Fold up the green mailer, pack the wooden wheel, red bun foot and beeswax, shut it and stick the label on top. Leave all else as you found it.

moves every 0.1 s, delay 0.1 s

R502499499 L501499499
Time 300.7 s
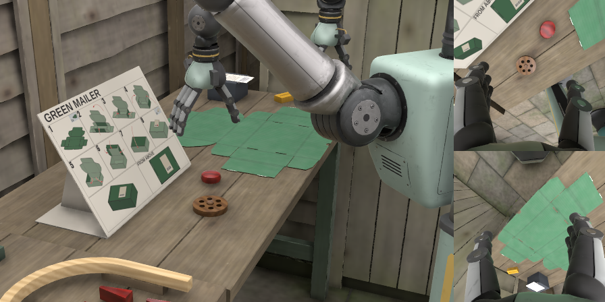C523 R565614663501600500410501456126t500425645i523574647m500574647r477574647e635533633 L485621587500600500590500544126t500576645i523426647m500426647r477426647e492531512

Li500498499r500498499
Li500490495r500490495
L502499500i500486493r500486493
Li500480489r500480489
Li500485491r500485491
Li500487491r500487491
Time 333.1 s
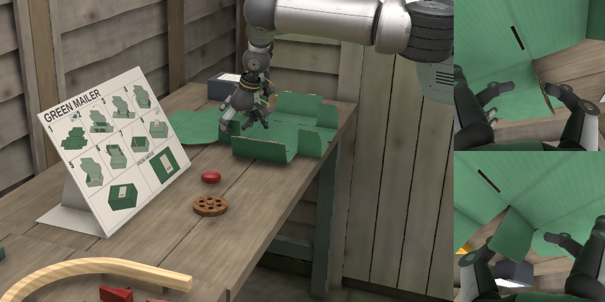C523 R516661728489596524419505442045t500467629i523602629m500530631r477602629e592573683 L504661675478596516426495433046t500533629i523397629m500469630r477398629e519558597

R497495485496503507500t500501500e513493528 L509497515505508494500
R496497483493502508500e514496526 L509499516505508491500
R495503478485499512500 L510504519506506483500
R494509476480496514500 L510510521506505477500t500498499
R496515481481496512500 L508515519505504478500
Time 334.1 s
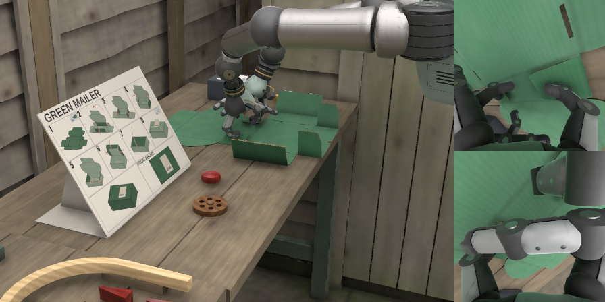C523 R510665712462592490422463449044t500468629i523602629m500530631r477602629e609576708 L512666691523592531423537448044t500531628i523397629m500469630r477398629e522569602

R510480523506501491500 L491479474494499509500e493476488
R513491525506501489500 L491487472493499510500t500501500
R511497521505501491500 L492495477494499508500t500501500
R507497517505502494500 L493501481495499506500
R506497512504501496500t500500499 L496502486496499504500
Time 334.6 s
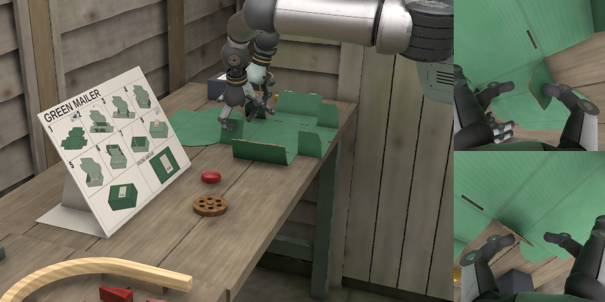C523 R515659725478598499417481447044t500468629i523602629m500530631r477602629e597571694 L507658678508597521420519443045t500532629i523397629m500469630r477398629e518558595

hold
hold
hold
hold
hold
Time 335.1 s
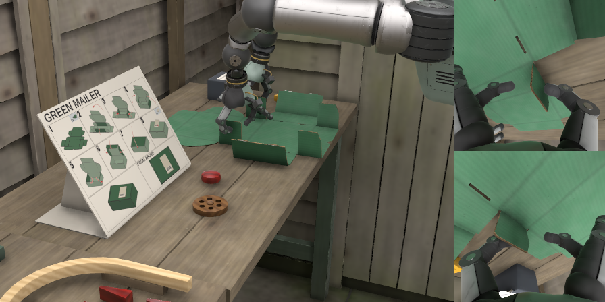C523 R515658729482598503416486448044t500468629i523602629m500530631r477602629e594572688 L506659675504598518420514442045t500532629i523397629m500469630r477398629e518558594

R513498504503482499500t500503500m500498500e510489522 L493499499502484505500t500497500m500502500
R521497509506463499500t500502500m500499500e522480541 L485499500503468509500t500493500m500505500
R524494512506457500500t500506499i500498502m500493498r500498502 L484498501503463511500
R525496509506460499500t500502500i500500499m500499500r500500499 L485498502503465511500m500505500
R532498496504476495500t500502500i500499500m500496499r500499500 L491498501503479507500t500497500m500505500
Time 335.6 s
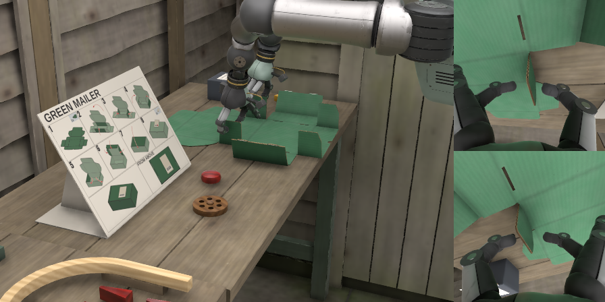C523 R521657732482598502446492416040t500470628i523602629m500528630r477602630e603564703 L499659675486597519446509416037t500528629i523397629m500473630r477398629e517559593

R539500482504492490500t500507498i500498502m500489496r500498502 L497499499501493502500t500498500m500505500
R542502476506499489500t500499500i500503498m500499500r500503498 L500499498500499500500t500498500m500505500
R542505475509501488500t500499501i500503497m500503502r500503497 Lt500497500m500505500
R543508477511501488500i500504496r500504496 Lt500497500m500505500
R539510479511501489500m500503501e494497494 Lt500496500m500505500
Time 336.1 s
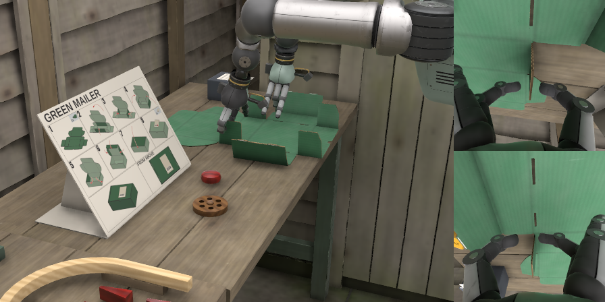C523 R542658725497599510465509407032t500473628i523600632m500523629r477600632e612556713 L497658675477596518462508408027t500524629i523397629m500480630r477398629e518561594

R525514487507501493500i500503498r500503498 Lm500505500
R508519494 Lt500496499m500505500
R502523499i500504497r500504497 Lt500496499m500505500
R501523500i500502498r500502498 Lt500496499m500505500
R501519498i500500499r500501499 Lt500496500m500505500
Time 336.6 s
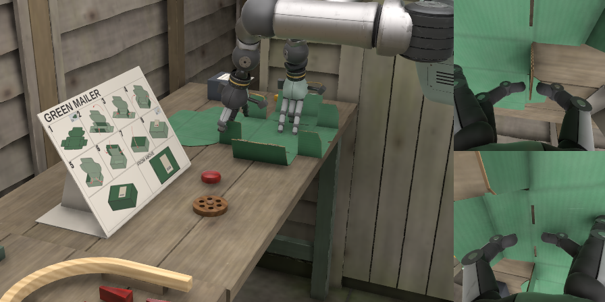C523 R553666720507598520466522408036t500472629i523603628m500526630r477603629e611558712 L497658675477596518462508408015t500520629i523397629m500487630r477398629e518561594

R502514498503500498500i500496503r500497503 Lt500496500m500505500
Rr500496504 Lt500496500m500505500
Ri500495505 Lt500495500m500505500
Rr500495505 Lt500495500m500503500
Ri500494505r500494505 Lt500495500
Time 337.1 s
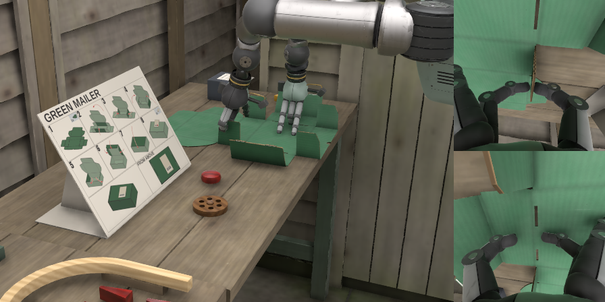C523 R552669720505599515466516407036t500472629i523607625m500526630r477606625e613560714 L497659676477596518462508408002t500514629i523397629m500494631r477398629e518561594

Ri500494505 Lt500498498i500501501m500505497
Ri500493506r500493506 Lt500493494i500505504m500514490r500504503
Rr500494505 Lt500488490i500506505m500522482r500506505
Ri500493506r500492507 Lt500486490i500506505m500522482r500506505
Ri500493506r500491507 Lt500485490i500506505m500523482r500506505
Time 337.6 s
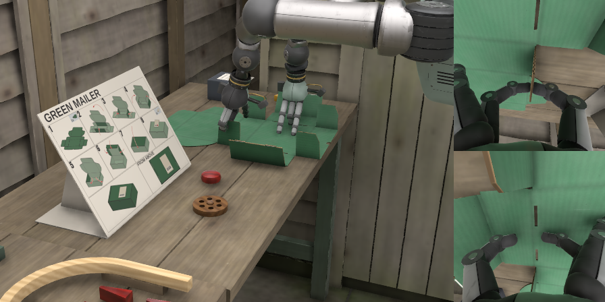C523 R552669720505599515466515407036t500472629i523606626m500526630r477606626e613560714 L497659675477596518462508408000t500512628i523401632m500496630r477401632e518561594

Ri500492506r500491508 L502498500i500506505r500506505
Ri500492506 L503497499i500507505r500507505
Ri500492506 L506496498i500507505r500507504
Ri500492506r500492507 L509495497
Ri500492505e487507488 L512493496i500505503r500505503e499494499
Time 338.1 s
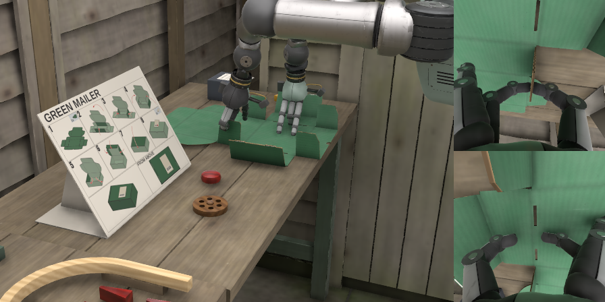C523 R552669719505599514466515407036t500472629i523605627m500526630r477605627e613560713 L498658675477596518462509408000t500512629i523410639m500497630r477411640e517560593

Ri500493505 L516493495i500503501r500507504e499494497
Ri500494504 L519492495500500499500e499495497
Ri500495503 L522493494499500498500i500503501m500523480e499496496
Ri500496502r500491508 L524494494499500497500i500506503e499498497
Ri500496502r500491508 L525497494499501496500e499498497
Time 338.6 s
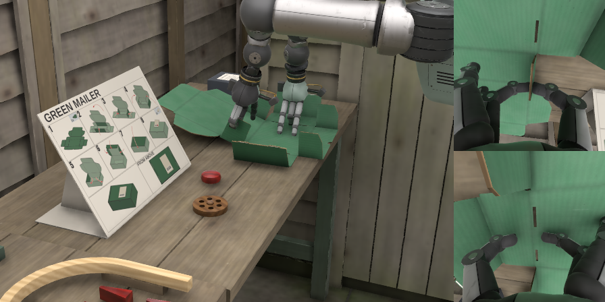C523 R552669719505599514467515407036t500472629i523605626m500526630r477605626e613560714 L505655672478596517463508408000t500512629i523415642m500497631r477419644e516558591

Rr500491509 L525500494499501496500i500506503r500502501
Ri500497502r500490509 L526503494498501496500
Ri500497502r500489509 L525508495498501495500
Rr500489510 L523513495498500494500
Ri500496503 L521515495498500494500
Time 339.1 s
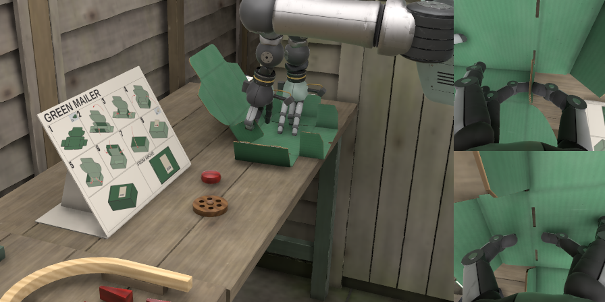C523 R552669719505599514467515407036t500472629i523604627m500526630r477604627e613560714 L517656668483597515463508407000t500512629i523422645m500496632r477420645e516558590

Rr500488510 L518516496498501494500
Ri500495504r500489509 L514514498499501495500t500486491m500524477
L511512499499501496500
Ri500495505r500488510 L508509499499501496500
Ri500494505r500487511
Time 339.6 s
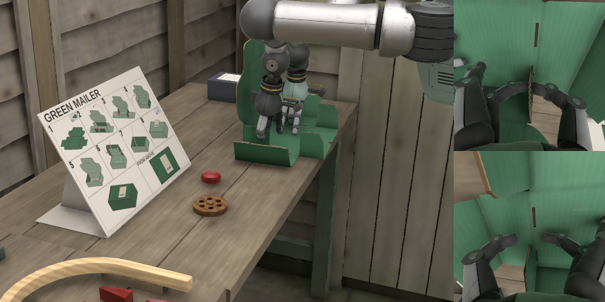C523 R552669719504599514467515407036t500472629i523604627m500526630r477605627e613560714 L524662665491599513465509407000t500511628i523422645m500496632r477421645e516562590

Ri500493506r500486512
Ri500491508r500486512
Ri500490508r500484513
Ri500490509 L504504499499505499500t500488494m500522480
Ri500491508r500483513 L504505495497511498500t500490495m500520482
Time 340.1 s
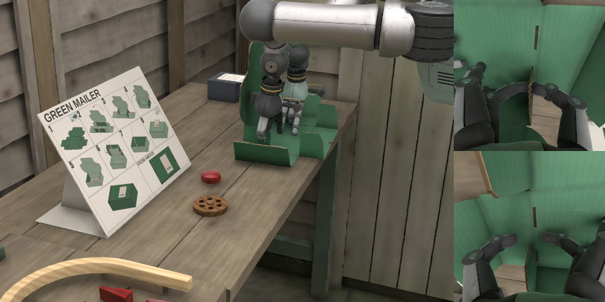C523 R552669719504599514467515407036t500472629i523605626m500526630r477604627e613560714 L524662665493599512465509407000t500512628i523422645m500496632r477421645e516563590

Ri500491508r500482513 L504508494494513497500t500491496m500519484
Ri500489510 L505512495491511497500t500492497m500517485
R509501501502502498500i500488510r500482512 L506515496489507499500m500517486
R518483497491500501500i500489509r500488508 L505516497487504500500t500491495m500514491e516502534
R531474491487499503500i500491507r500494503 L505514497487502502500m500513494e519495537
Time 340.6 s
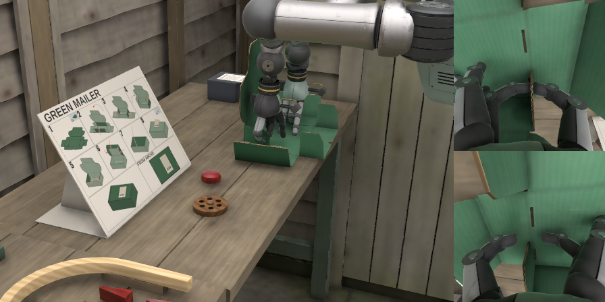C523 R553668718503599512467512406036t500472629i523599633m500526630r477595635e615559716 L525664663496600503450500413000t500513629i523422645m500496628r477421645e518562596

R542479485490499504500i500506495r500512491 L504509497489501505500t500490495m500512495e520496533
R551490482494500502500r500515488 L503508497490500505500t500490496e520501531
R552497482495500501500i500506495r500517487 L503508497490500505500e521505530
R539498486496500501500i500505496r500512490 L502509496491500505500e519506526
R518499494 Lr500502501e514505519
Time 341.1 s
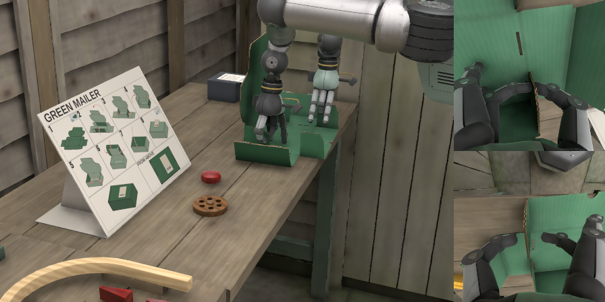C523 R576660710497600493469493405036t500472629i523596635m500526630r477596635e642554731 L525665663491598485450482415000t500514630i523419644m500496630r477418644e527558610

Rr500503497
Ri500504496
Rr500502498
Ri500503497
Ri500503498
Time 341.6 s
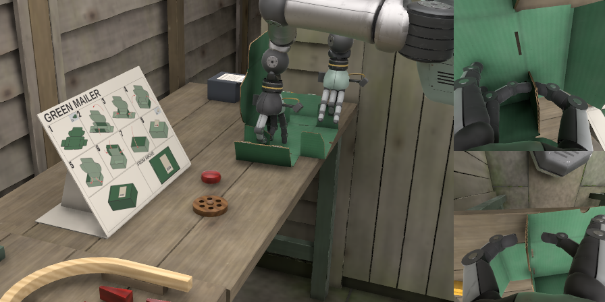C523 R581660709497600492468491406036t500472629i523599632m500526630r477600631e646554732 L525665663491598484450482415000t500514630i523418643m500496630r477417643e528558611

R499500501
R498501502i500503497
hold
Ri500501499
hold
Rt500501500r500501499
R501499499t500505500m500496500
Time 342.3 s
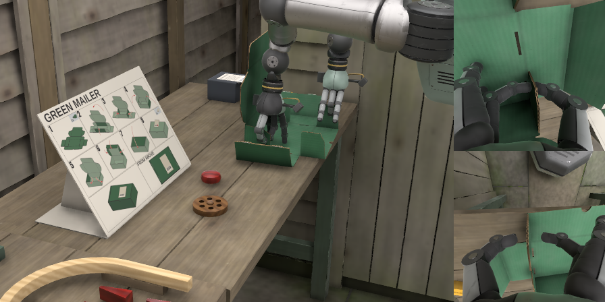C523 R581660709497600491468491406036t500472629i523603629m500526630r477601630e646554732 L525665663491598484450482415000t500514630i523418643m500496630r477417643e528558611

R503499498m500495500
Rt500505500
Rm500495500
R500500500m500495500
Rt500503499m500495500
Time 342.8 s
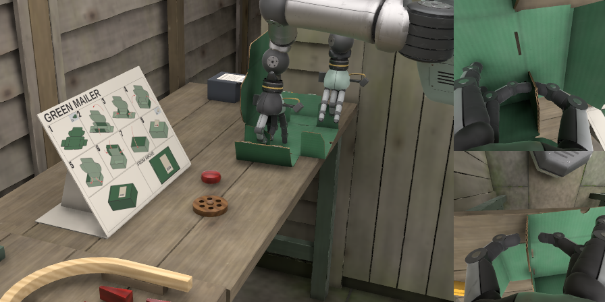C523 R581660709497600491468491406026t500477629i523603629m500521630r477601631e647554733 L525665663491598484450482415000t500514630i523418643m500496630r477417643e528558611

Rt500503499m500495500
Rt500504499m500495500
Rt500504500m500495500
Rt500504500m500495500
Rt500504500m500495500
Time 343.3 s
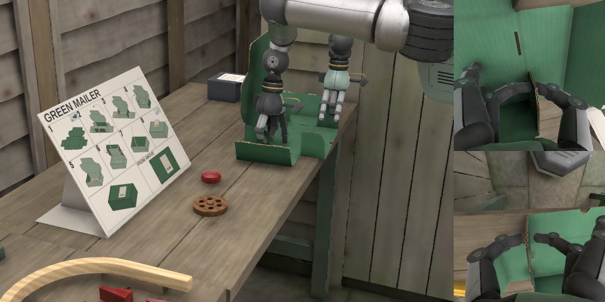C523 R581660709497600491468491406015t500481629i523603629m500514630r477601631e647554733 L526665663491598484450482415000t500514630i523418643m500496630r477417643e528558611

Rt500504500m500495500
Rt500504500m500495500
Rt500504500m500495500
Rt500505500
Rt500505500
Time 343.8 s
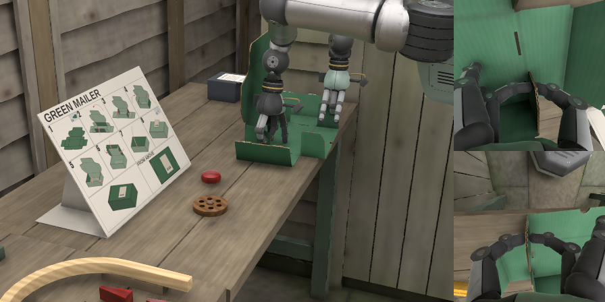C523 R581660709497600491468491406003t500486629i523603629m500506631r477601631e647554733 L526665663491598484450482415000t500514630i523417643m500496630r477417643e528558611

Rt500501499m500498499
R500500499t500506495i500496503m500488492r500500499
Rt500511491i500494505m500480485r500497502
Rt500514489i500494505m500477481r500494505
Ri500494505m500478482r500494504
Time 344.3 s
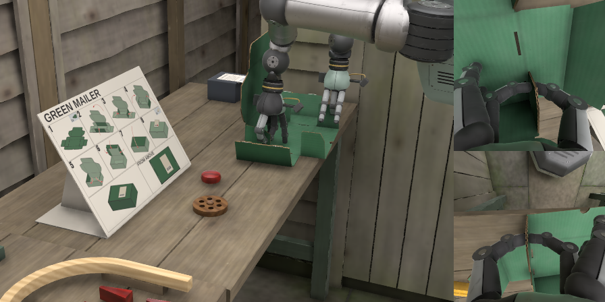C523 R581660709497600491468491406000t500489629i523600631m500504630r477598634e647554732 L526665663491598484450482415000t500514630i523417643m500496630r477416643e528558611

Rt500515490i500494505m500477482r500496503
R500499500i500493505r500497502
Ri500493504r500494504
R498498500i500493504r500496502
R496496501t500514490i500493504m500476481r500497502
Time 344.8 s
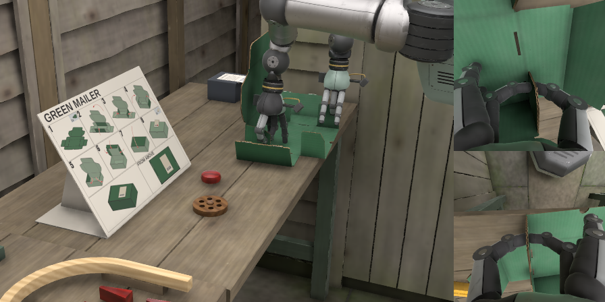C523 R581660709497600491468491406000t500489628i523590639m500504630r477590639e647554732 L526665663491598484450482415000t500514630i523417643m500496630r477416642e528558611

R493494502i500493504r500497502
R490493503i500493504r500496502
R486492504r500498501
R484492504
R481491504i500498501r500498501
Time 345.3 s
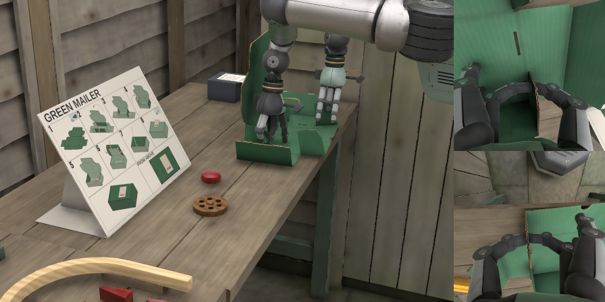C523 R578658710498600491468491406000t500489629i523580644m500504631r477584643e644553732 L526665663490598484451481415000t500514630i523417642m500496630r477416642e528558611

R477492505
R476494505
R476497504e480498491
R476500504
R475504504t500514491m500476479r500498500
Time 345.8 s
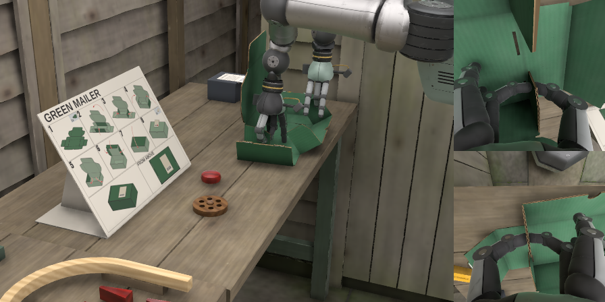C523 R568655713498600491468491406000t500489628i523579645m500504631r477582644e636551728 L525665663490598484452481414000t500514630i523416642m500496630r477416643e528558611

R477510504
R479514503m500476478r500498501
R484516502r500497501
R487515501
R491514500
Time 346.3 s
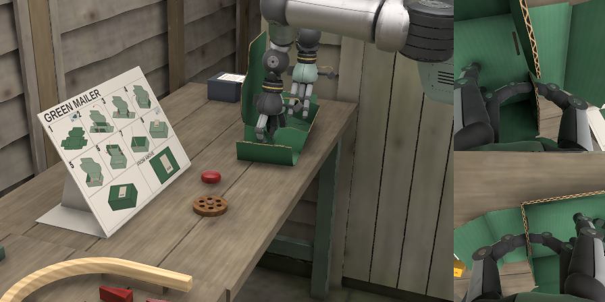C523 R557657717497600492469491405000t500489627i523579645m500505631r477580644e626554724 L525665663490598484452481414000t500514630i523416642m500496630r477416643e528558611

R495511498
R498508498
hold
hold
R501504497t500513493m500475477 L502507496
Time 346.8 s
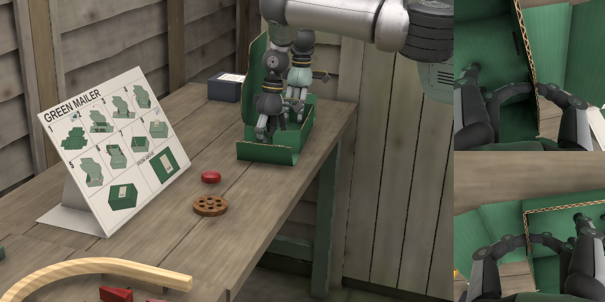C523 R554660718497600492469491405000t500489627i523579645m500504631r477577645e623556722 L525665663490598484452481414000t500514630i523416642m500496630r477416643e528558611

R501503496 L501504496494503503500e513500516
R501503494500502500500 L499504495494504503500
R501503492500504500500 L496504494495506502500
R501503490499505500500 L492505494496507502500
R500503489500506501500 L489505494496507502500
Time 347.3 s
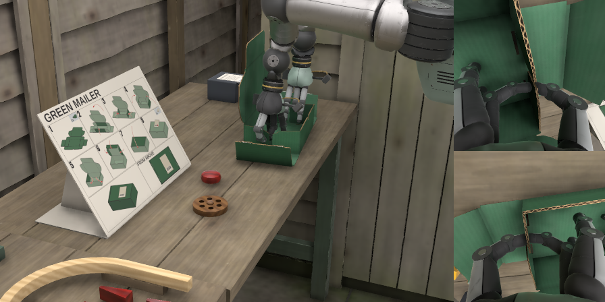C523 R554660717497600492466492406000t500489628i523579645m500504631r477577645e623556722 L524664663489598483449479417000t500514630i523416642m500496630r477417643e529556612

R500503489500506501500 L488505495496507501500
R500503488500507500500 L488506495497508501500
R499503487500508500500 L487506495497508502500
R499503486499507500500 L486505495497508502500
R499503486499507500500 L486505495497509502500
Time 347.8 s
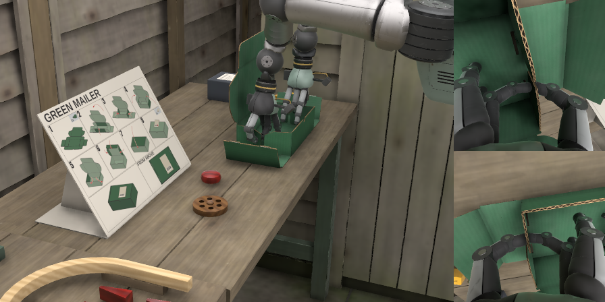C523 R554660712496600493456492411000t500489628i523579645m500504631r477577645e624557722 L518664662487598484440479423000t500514630i523417642m500496630r477417643e528555610

R499503486500508500500 L486506496497509502500
R499503487500508500500 L487506496497508502500
R499503487500507500500 L488506496497508502500
R499503487500507501500 L489506496497507502500
R499503487500506501500t500513494m500475476 L489506496497507502500
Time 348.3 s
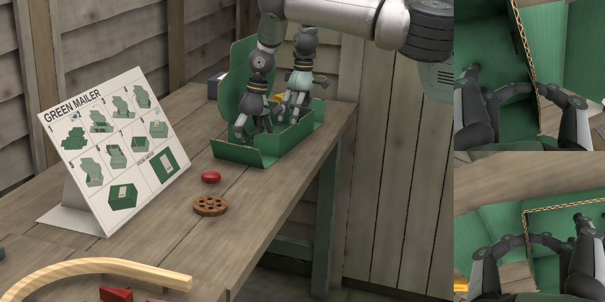C523 R553660706495600493444492417000t500489628i523579645m500504631r477577645e624558722 L511664662484598486430479432000t500514630i523417642m500496630r477417643e527554609

R499504489499505500500 L491507497497506502500
R498504491499505500500 L492509497497505503500
R499504493 L495509496497504503500
R500504495500501500500
hold
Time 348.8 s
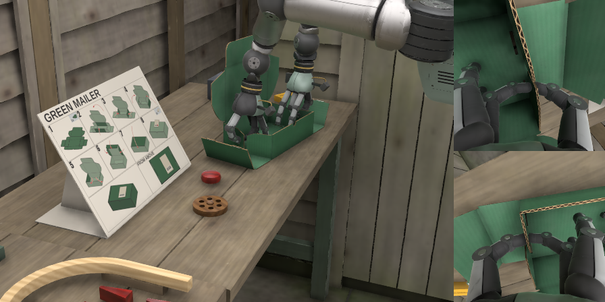C523 R553660703494600493438491422000t500488628i523579645m500504631r477577645e623560722 L507664661483598487424479438000t500514630i523416642m500496630r477416642e526554608

hold
Rt500511495i500499500m500478479 L504513497508496489500t500491495i500506503m500511494
Rt500509497m500480482 L508516497519492477500e469524447
Rt500507498i500499500m500482484 L505516496522493482500t500492496i500502501m500510495r500502501
Rt500506499m500484486 L504516496521496493500
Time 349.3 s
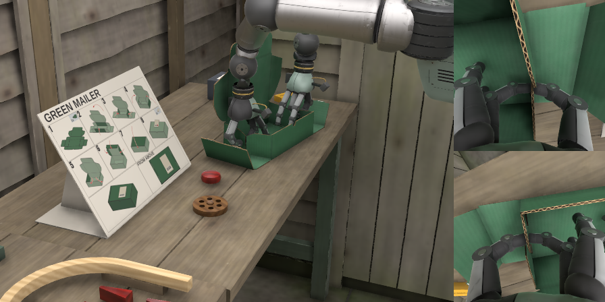C523 R553660703495600493438491422000t500488628i523578645m500504631r477577645e623559722 L509667662505600506429507430000t500513628i523421645m500497629r477420644e518558596

Rt500506499m500485487 L504512498520499505500t500493497
Rt500506499m500486488 L504509499519501514500m500509496r500501500
Rt500505499m500487489 L504508500519502516500
L503507500519504516500r500501500e496514466
Rm500488490 L502506499518505515500e498515469
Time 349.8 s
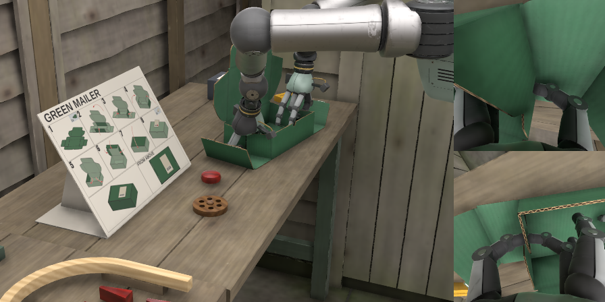C523 R553661702494600493438491422000t500487630i523577645m500503630r477577645e623559722 L509669662489590541426520436000t500513628i523422645m500495630r477421645e511565570

L502507500516506513500e500518474
R501502499m500489491 L502510500511506508500t500494498m500511494r500501500e501516483
L502513498506505505500e501512492
Re498499499 L502515498503503504500
hold
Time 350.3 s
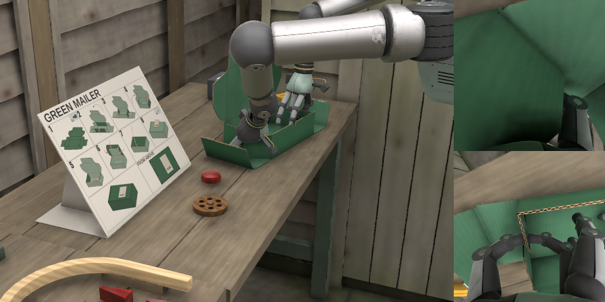C523 R553661702494600493438491422000t500487630i523577645m500503630r477577645e623560722 L509669663480578559419522445001t500514629i523421645m500495631r477423645e510569558

Rt500505498
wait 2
Rt500504498m500492494
Rt500501499m500497498
Rt500499500m500501500
hold
Rt500499501m500501500
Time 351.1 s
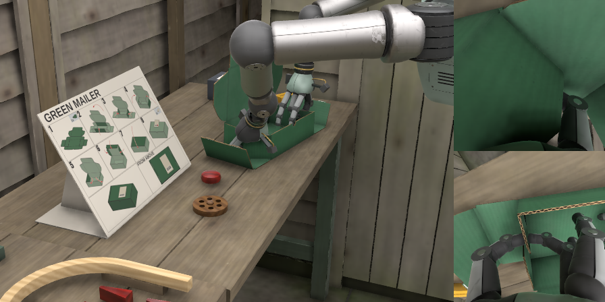C523 R553661702494600493438491422000t500486629i523577645m500504630r477577645e623559722 L509669663481579559420522445001t500513629i523421645m500495631r477423645e510569558

Rt500498500m500501500
Rt500496500i500502499m500503500r500502499
Rt500492500i500510495m500510500r500510495
Rt500491500i500514492m500513500r500514493
Rt500490500i500514492m500514501r500517490
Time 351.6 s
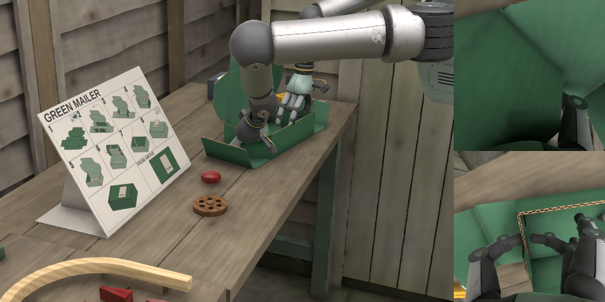C523 R553661702494600493438491422011t500481630i523582643m500510630r477582643e623559722 L509669663481579559420522445001t500513629i523421645m500495631r477423645e510569558

Rt500490500i500513491m500512501r500515490
Rt500494499i500510493r500511492
Rt500498500i500508494r500507494
Ri500506495m500502500
Rt500501500r500502498
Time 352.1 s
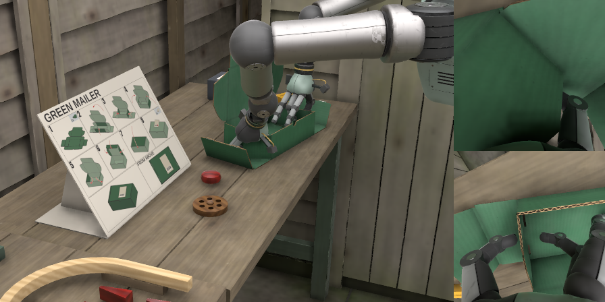C523 R553661702494600493438491422034t500472629i523599632m500524631r477601631e623559722 L509669663481579559420522445001t500513629i523421645m500495631r477423645e510569558

hold
hold
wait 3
R500497501499500501500
R500483509493499505500
R501469518487497510500
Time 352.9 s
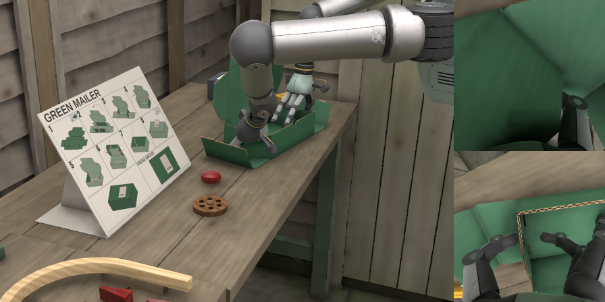C523 R553661702494600492438490422034t500473629i523602629m500525631r477602629e624559722 L509669663481579559420522445001t500513629i523421644m500495631r477423645e510569558

R507470528486497511500
R514479534488498509500
R518488538491499507500
R520497538493500505500e527499508
R519507535494500504500e520504506
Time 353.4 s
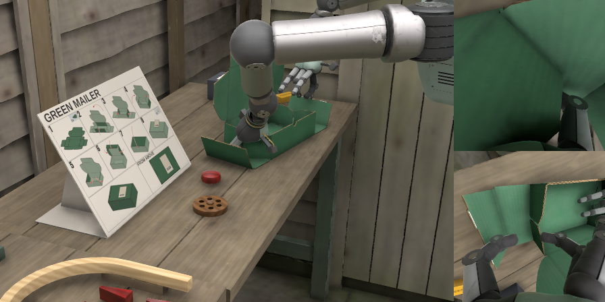C523 R557648717478593471445464425034t500473629i523602629m500525631r477602629e645558732 L509669663481579559419522445001t500513629i523420644m500495631r477423645e510569558

R515516530496500503500
R507530515498500501500
R498536500499500500500
R496524495 L501514497504502504500
R498507497
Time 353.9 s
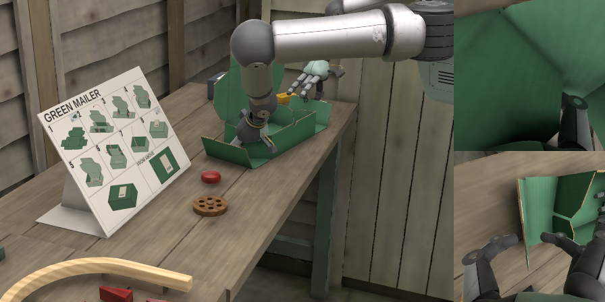C523 R563659728474590464447456428034t500473629i523602629m500525631r477602629e649564733 L509669663481579559419522445001t500513629i523420644m500495631r477423645e510569558

R500500499
hold
Rt500502500m500498500
Rt500505500m500495500
Rm500495500
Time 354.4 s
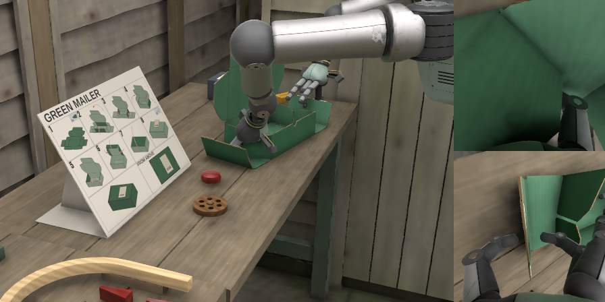C523 R563661728474590464446456428032t500474629i523602629m500524631r477602629e648565733 L509669663481579559419522445001t500513629i523420644m500495631r477423645e510569558

Rt500504500m500495500
Rt500503500m500495500
Rm500495500
Rt500503500m500495500
Rt500504500m500495500
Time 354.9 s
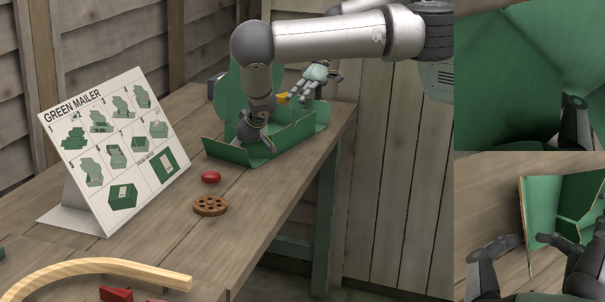C523 R563661728474590464446456428020t500479629i523602629m500516631r477602629e648565733 L509669663481578559419522445001t500513629i523420644m500495631r477423645e510569558

Rt500504500m500495500
Rt500504500m500495500
Rt500504500m500495500
Rt500504500m500495500
Rt500505500m500495500
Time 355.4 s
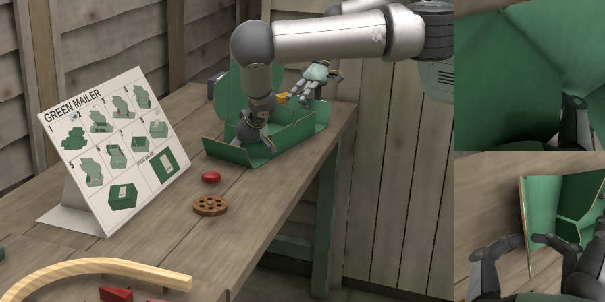C523 R563661728474590464446456428008t500484629i523602629m500509631r477602629e648565733 L509669663481578559419522445001t500513629i523420644m500495631r477423645e510569558

Rt500505500m500495500
Rt500505499
Rt500500499m500499499
Rt500505496i500498502m500491494r500498502
Rt500510493i500496503m500483487r500495505
Rt500514490i500494505m500478483r500494505
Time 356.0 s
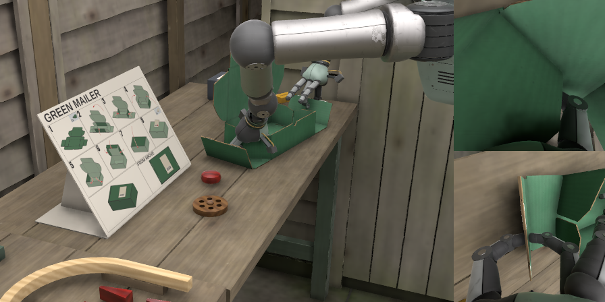C523 R563661728474590464446456428000t500487629i523602629m500505631r477602629e648565733 L509669663481578559419522445001t500513629i523420644m500495631r477423645e510569558

Ri500494505m500480484r500494505
Rt500514491i500494505m500479484r500494505
Ri500493505r500493505
Ri500493504r500493505
R500499500i500493504m500478483
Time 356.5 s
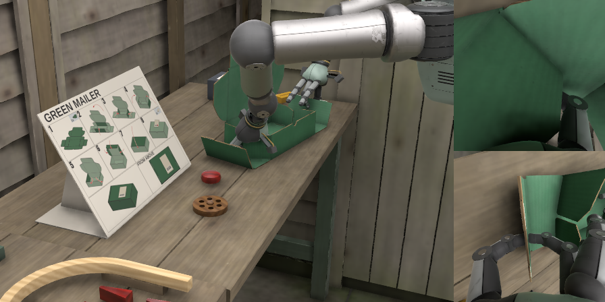C523 R563661728474590464446456428000t500489628i523593636m500504630r477594637e648565733 L509669663481578559419522445001t500513629i523420644m500495631r477423645e510569558

R500494497499501501500i500493504r500494503
R500488493497502503500i500494504
R497484490497501503500i500494503r500496502
R493481488497500502500i500494503r500494503
R487478483499500501500i500494503r500494503
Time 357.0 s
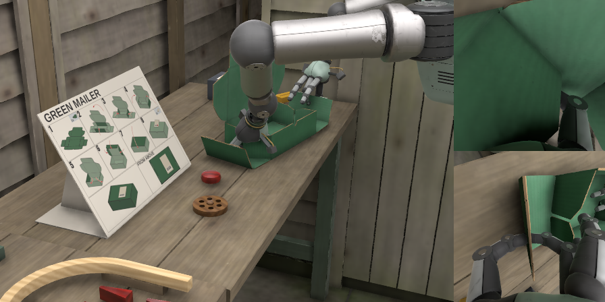C523 R563657726471588462446452431000t500489629i523583642m500504631r477585642e652565734 L509669663481578559419522446001t500513629i523419644m500495631r477423645e510569558

R484477479502500498500
R480479474507499494500m500476479r500496502
R478482471512499491500e462478487
R476487468516500487500e447475478
R475492467520500484500
